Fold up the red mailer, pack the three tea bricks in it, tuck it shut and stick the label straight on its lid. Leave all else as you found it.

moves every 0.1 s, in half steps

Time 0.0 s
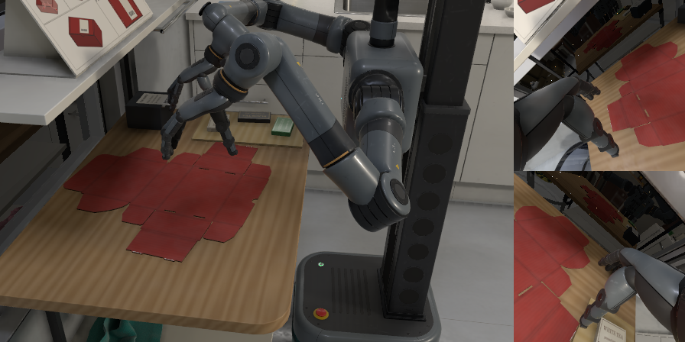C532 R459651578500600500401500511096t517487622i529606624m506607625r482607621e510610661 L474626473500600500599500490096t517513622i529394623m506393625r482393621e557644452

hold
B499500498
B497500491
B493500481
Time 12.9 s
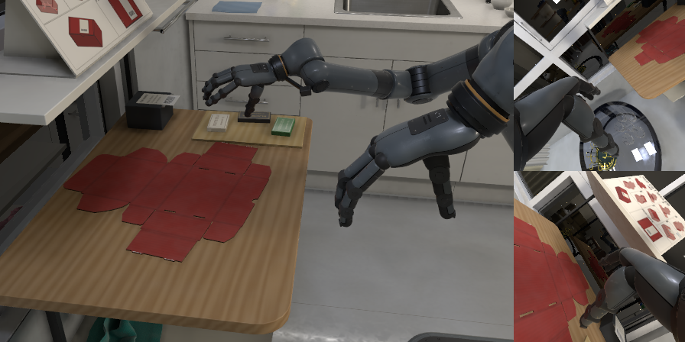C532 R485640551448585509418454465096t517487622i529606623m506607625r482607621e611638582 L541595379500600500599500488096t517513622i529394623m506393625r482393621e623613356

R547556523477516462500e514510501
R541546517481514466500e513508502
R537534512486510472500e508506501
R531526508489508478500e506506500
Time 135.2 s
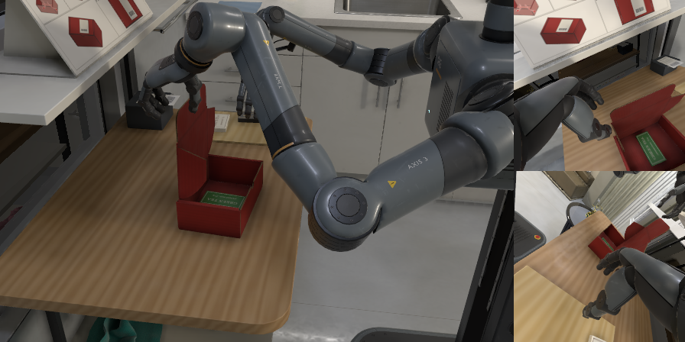C532 R500653585488599499487498401077t517500624i528594625m506594625r483594621e589631601 L462608482508594533597500477043t517483623i526423625m506423624r485423621e530617404

R506512625502494499500
R506512625502494499500t500499500r500501500e483454517
R506512628501494502500e474448515
R506508622501496502500e461452505
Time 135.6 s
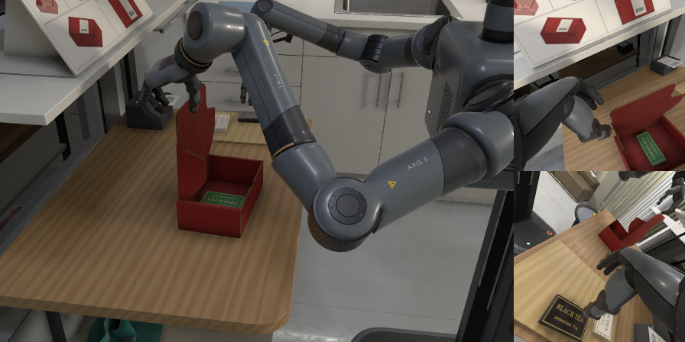C532 R501656613488599498492497400078t517499624i528594625m506594625r483594621e585622604 L462608482508594533597500477043t517483623i526423625m506423624r485423621e530617404

R505506575
hold
hold
hold
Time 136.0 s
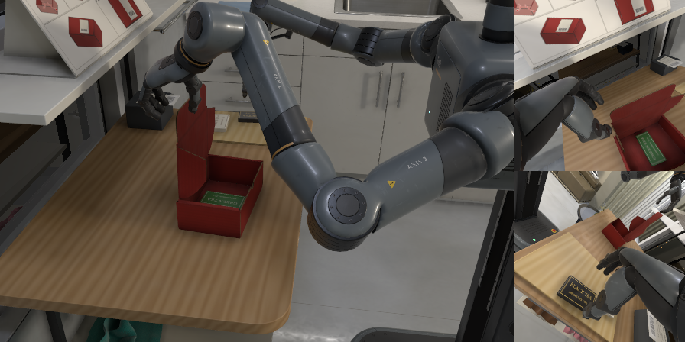C532 R502657623487599499493498400079t517498624i528594625m506594625r483594621e581618604 L462608482508594533597500477043t517483623i526423625m506423624r485423621e530617404

R500500500502500499500
hold
R499522498
R495560497
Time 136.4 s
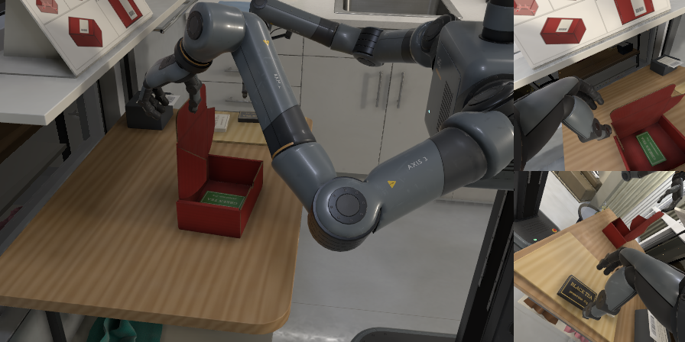C532 R502658623488599499493498400078t517498624i528594625m506594625r483594621e581619604 L462608482508594533597500477043t517483623i526423625m506423624r485423621e530617404

R495580497
R496568498
R498554501
R500540500
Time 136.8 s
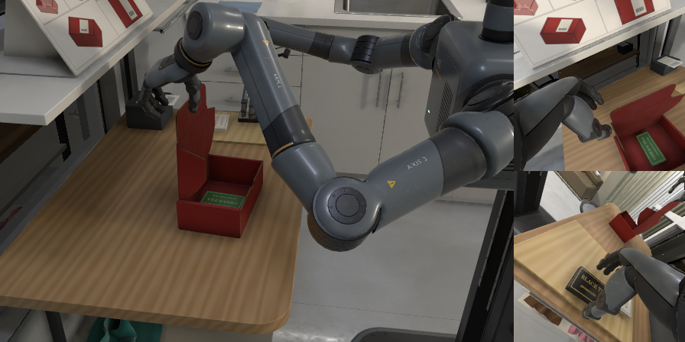C532 R501673622488599499493498400078t517499624i528594625m506594625r483594621e578623601 L462608482508594533597500477043t517483623i526423625m506423624r485423621e530617404

R500526500
R500512500
hold
hold
Rt500505500i500495500m500495500r500496500
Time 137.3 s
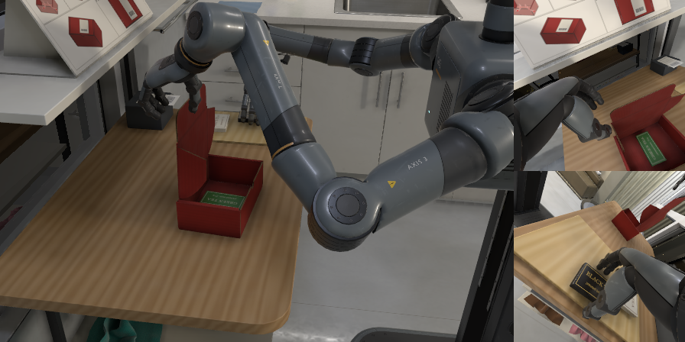C532 R501677622488599499493498400078t517499624i528594625m506594625r483594621e578624600 L462608482508594533597500477043t517483623i526423625m506423624r485423621e530617404

Rt500510500i499490500m500490500r501490500
Rt500511500i499489500m500489500r501489500
Rt500510500i499489500m500488500r501489500
Rt500510500i499489500m500487500r501489500
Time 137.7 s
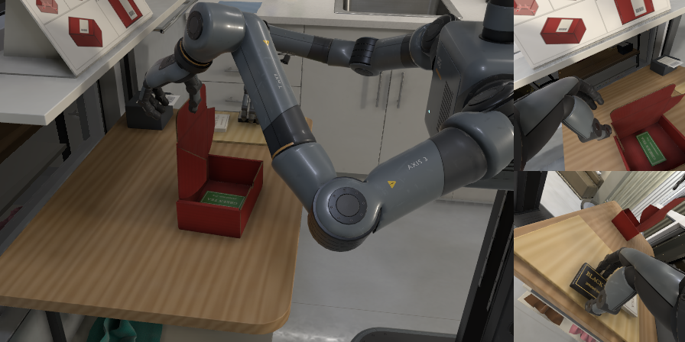C532 R501677622488599499492498400058t517509624i527583625m506583625r484584621e578624600 L462608482508594533597500477043t517483623i526423625m506423624r485423621e530617404

Rt500510500i499489500m500489500r501488500
Rt500503500i500500499m500500499r500496500
Rt500509499i500499499m500501498
Rt501515498i500497499m500500498
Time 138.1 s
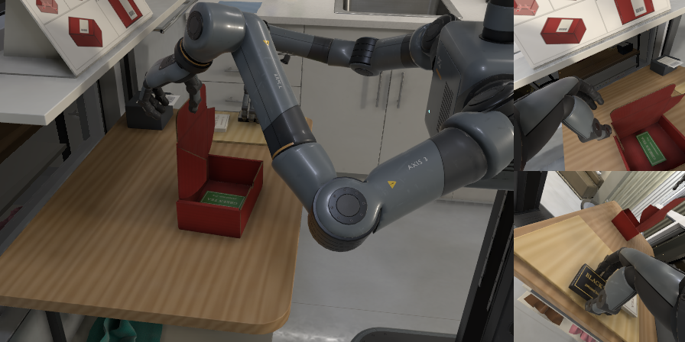C532 R501677622488599499493498400052t517510624i526579625m506579625r485577622e578624600 L462608482508594533597500477043t517483623i526423625m506423624r485423621e530617404

Rm500498499r500498499
Rt500515498i499492499m500494499
Rt500514499r500498499
hold
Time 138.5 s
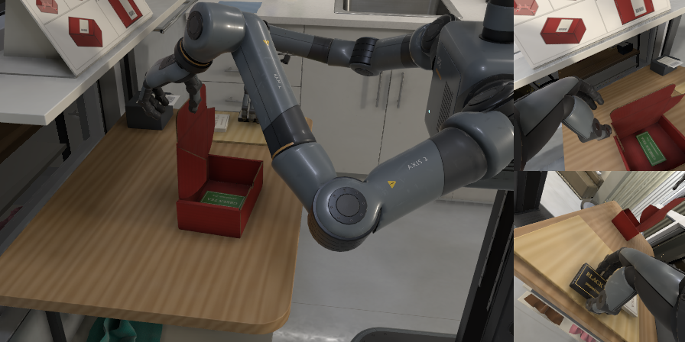C532 R501677622488599499492498400051t517511623i526579625m506579625r485577621e578624600 L462608482508594533597500477043t517483623i526423625m506423624r485423621e530617404

hold
R500464494
R500430484
R498428446500502500500
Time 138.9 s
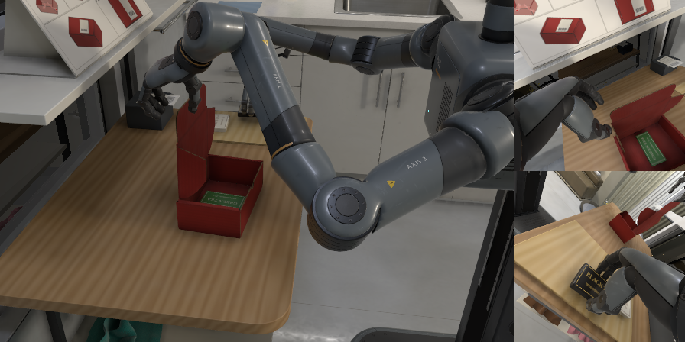C532 R500670621488599499493498400051t517511624i526579624m506579625r485577621e580623602 L462608482508594533597500477043t517483623i526423625m506423624r485423621e530617404

R496446405500504500500e546516513
R496462384500506500500
R495470376498506501500
R494472375498506501500
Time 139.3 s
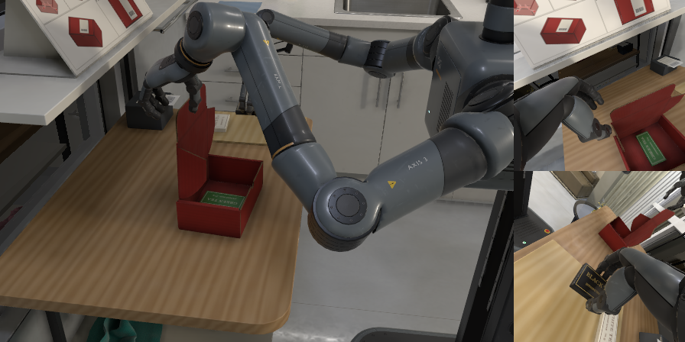C532 R500660598488599500489499401051t517511624i526579624m506579625r485577621e589628603 L462608482508594533597500477043t517483623i526423625m506423624r485423621e530617404

R494472372498506501500
R494472372497506500500
R494472375497506500500
R492474376498506501500
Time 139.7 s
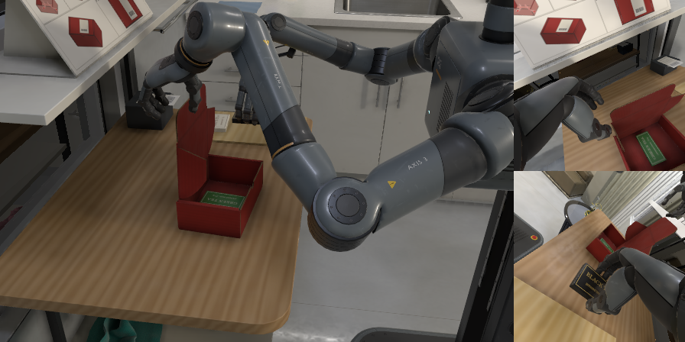C532 R498654570488599501484499401051t517511624i526579624m506579625r485577621e589632601 L462608482508594533597500477043t517483623i526423625m506423624r485423621e530617404

R490476376498506501500
R480484374498504501500
R470492378498504501500
R462500379500506500500
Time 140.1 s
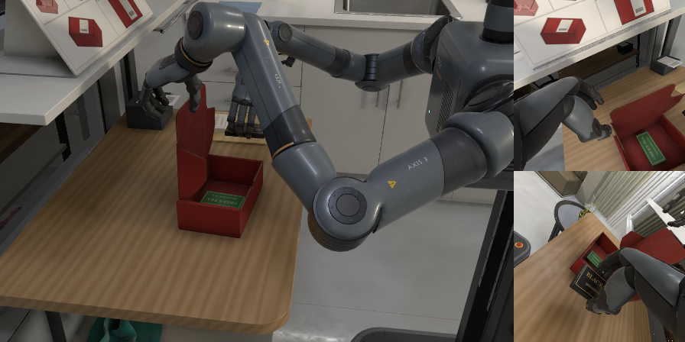C532 R494651543488599501480499402051t517511624i526579624m506579625r485577621e579634595 L462608482508594533597500477043t517483623i526423625m506423624r485423621e530617404

R458504380500506500500
R455506380498506501500
R459516384498506501500
R468550406
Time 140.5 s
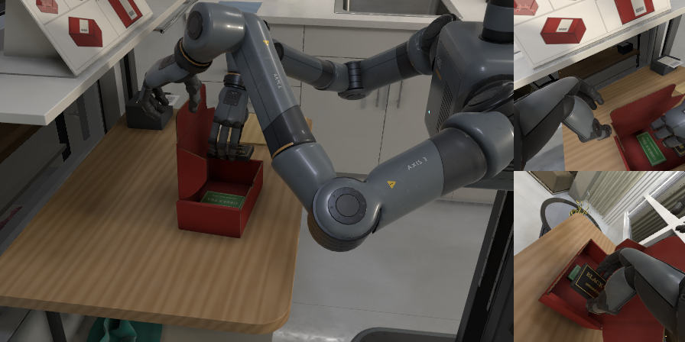C532 R485653517489599502476499403051t517511624i526579624m506579625r485577621e565636583 L462608482508594533597500477043t517483623i526423625m506423624r485423621e530617404

R476582430
R487586461
R494574481
R499554496
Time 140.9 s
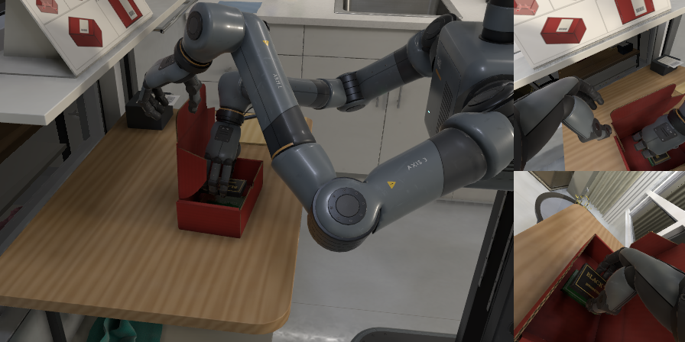C532 R482669506489599501475499403051t517511624i526579624m506579625r485577621e564641576 L462608482508594533597500477043t517483623i526423625m506423624r485423621e530617404

R500538500t501511499i500495499m500496499r500499500
Rt500504500i500498500m500499500r500499500
R501506502t500499500i500501500m500501500r500501500
Rt500499500i500501500m500501500r500502500
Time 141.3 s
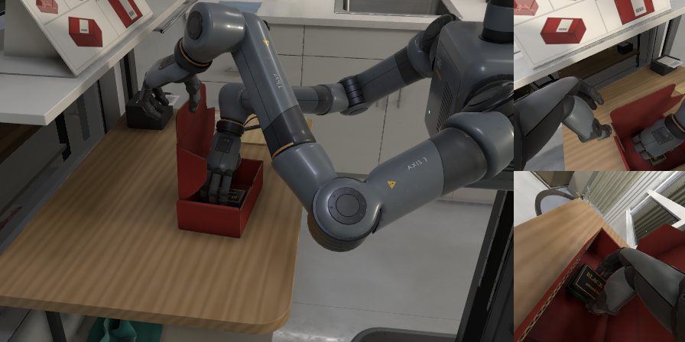C532 R482674506488599501475498403053t517510624i527580624m506580625r485577621e565642576 L462608482508594533597500477043t517483623i526423625m506423624r485423621e530617404

Rt500498500i500502500m500502500r500503500
Rt500498500i500502500m500502500r500503500
Rt500495500i501506500m500506500r499507500
Rt500491500i501511500m500511500r499513500
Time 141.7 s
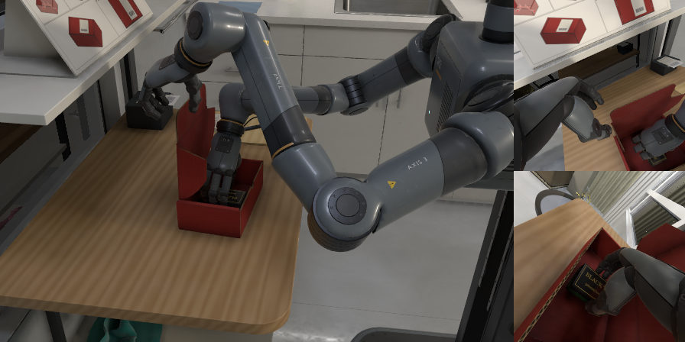C532 R482674506488599501475498403059t517507624i527583624m506583625r484581621e565642576 L462608482508594533597500477043t517483623i526423625m506423624r485423621e530617404

Rt500493500
Rt500497500
hold
hold
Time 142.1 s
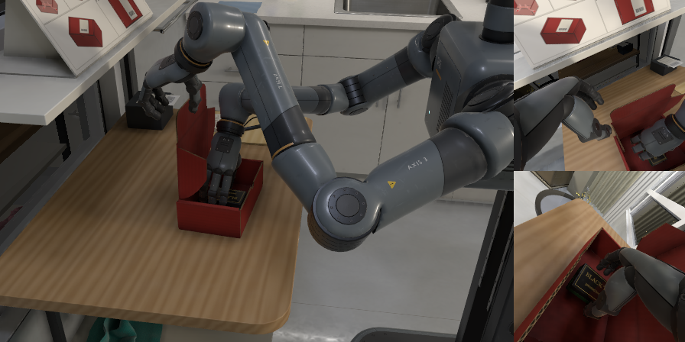C532 R482674506488599501475498403074t516501624i528592624m506592625r483592621e565642576 L462608482508594533597500477043t517483623i526423625m506423624r485423621e530617404

R500446500
R501394507500504500500r500501500
R514398541500518500500
R530434580500532500500t500499500i500501500m500501500
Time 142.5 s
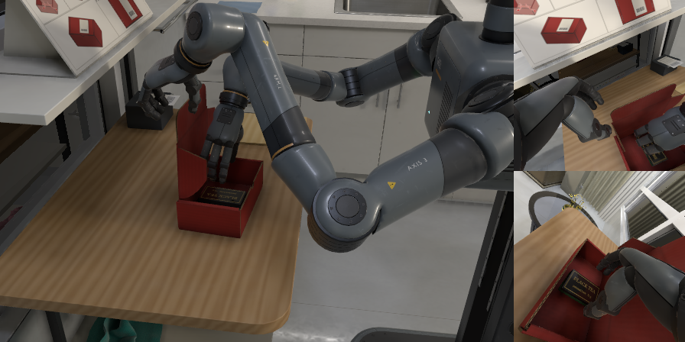C532 R483658510488599502470498405074t516501624i528592624m506592625r483593621e564638579 L462608481508594533597500477043t517483623i526423625m506423624r485423621e530617404

R538462610500540500500
R542480620500544500500
R542488620500546500500e590506554
R539488620500548500500e589504544
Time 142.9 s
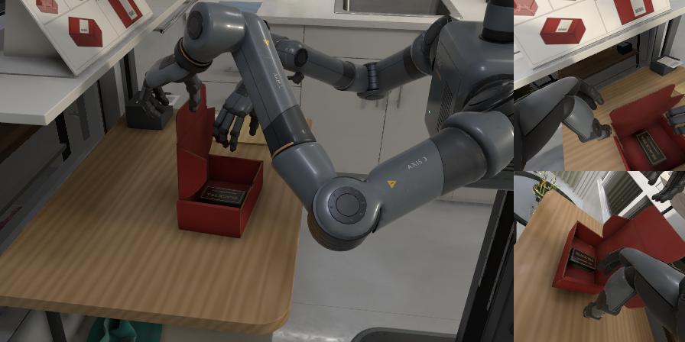C532 R493652538489599506438498422076t516500624i528593624m506593625r483593621e581639593 L462608482508594533597500477043t517483623i526423625m506423624r485423621e530617404

R525492625502548499500e579498535
R506498628502548499500m500501500r500501500
R482506628499550498500
R462512624500550500500
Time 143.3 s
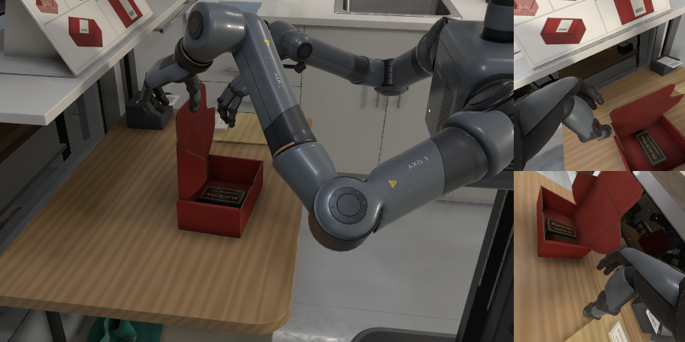C532 R493651562492599508416498446076t516500624i528593624m506594625r483594621e595638598 L462608482508594533597500477043t517483623i526423625m506423624r485423621e530617404

R451512620502548499500
R450512621503548500500t500499500i500501500
R448512620503546500500
R448514620503546500500
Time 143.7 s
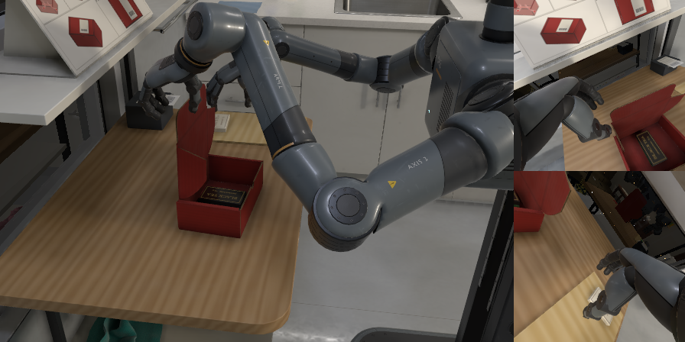C532 R483654589496599511402499479078t516499624i528594625m506594625r483594621e592636599 L462608482508594533597500477043t517483623i526423625m506423624r485423621e530617404

R447514618501548502500
R449514612501544502500
R469510567501526502500
R490504525501510502500
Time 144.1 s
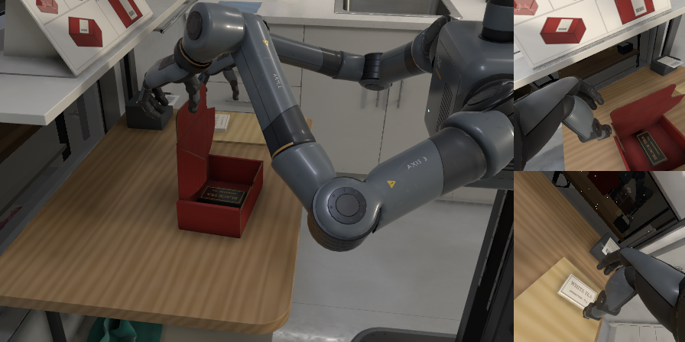C532 R474657611500599511400499509078t516499624i528594625m506594625r483594621e584634598 L462608482508594533597500477043t517483623i526423625m506423624r485423621e530617404

hold
hold
R497542503
R492580507502502499500
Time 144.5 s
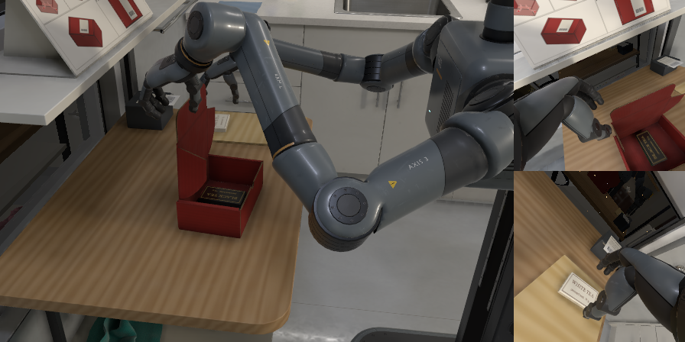C532 R474659611499599512400498509078t516499624i528594625m506594625r483594621e585635597 L462608482508594533597500477043t517483623i526423625m506423624r485423621e530617404

R495582507
R497560503
R500546500
R500536500
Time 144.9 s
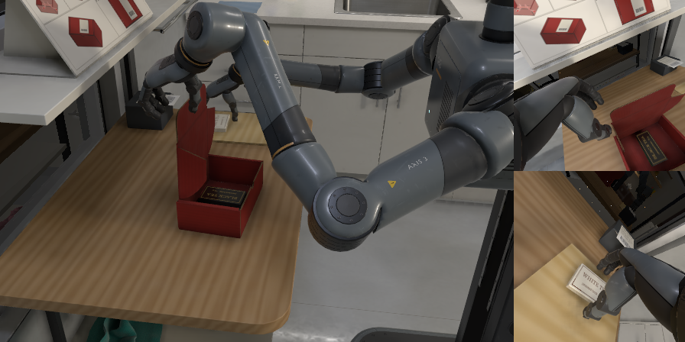C532 R473675612500599512400499510078t516499624i528594625m506594625r483594621e585639595 L462608482508594533597500477043t517483623i526423625m506423624r485423621e530617404

R500520500
R500508500
hold
Rt501502500i500496500m500497500r500496500
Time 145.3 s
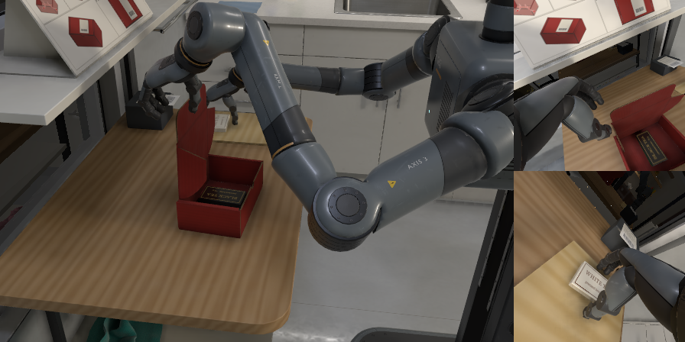C532 R473677612500599512400499510078t516499624i528594625m506594625r483594621e585640594 L462608482508594533597500477043t517483623i526423625m506423624r485423621e530617404

Rt501508500i499491500m500492500r501491500
Rt500512500i499487500m500488500r501487500
Rt500511500i499487500m500488500r501488500
Rt500511500i499488500m500488500r501488500
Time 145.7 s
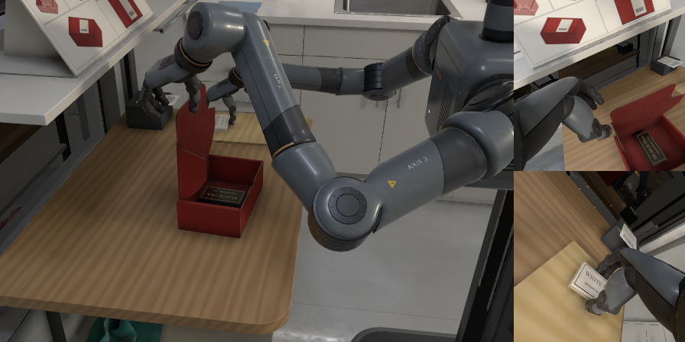C532 R473677612500599512400499510053t517510624i527580625m506581625r484580621e585640594 L462608482508594533597500477043t517483623i526423625m506423624r485423621e530617404

Rt500510500i500501500m500488500r501490500
Rt500503500i500499500m500501500r500500501
Rt501510500i500497500m500502499r500501500
Rt501515498i499493499m500499498r500499500
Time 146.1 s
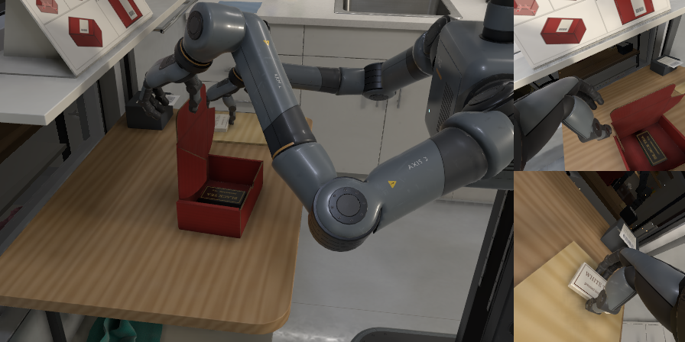C532 R473677612500599513400498510052t517511624i527579625m506581625r485577621e585640594 L462608482508594533597500477043t517483623i526423625m506423624r485423621e530617404

Rt501513499r500498499
Rt500514498i499491499m500494499
hold
Rr500499500
R502494499m500496499
R502462496500498500500
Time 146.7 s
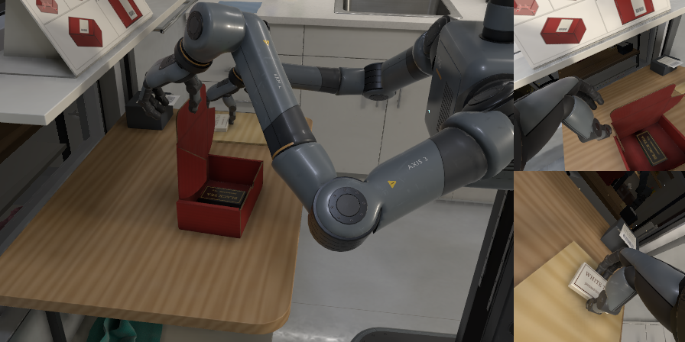C532 R473677612500599513400499510051t516511624i526579625m506580625r485577621e585640594 L462608482508594533597500477043t517483623i526423625m506423624r485423621e530617404

R505430485500494500500
R522428449500478500500
R540444409500462500500
R550458387500454500500
